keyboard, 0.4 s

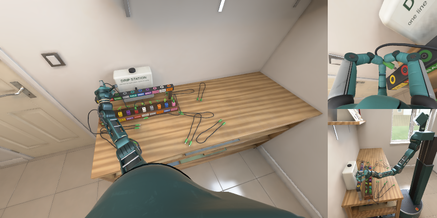R -402 479 591, -35 21 91, 4 98 -21, 7, tips 0 -8 133, 11 7 138, -12 7 137. Base. Camera 708, 0 77 64, 100 0 0

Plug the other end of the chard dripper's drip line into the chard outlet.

> a3 f15 w6 l1 x7
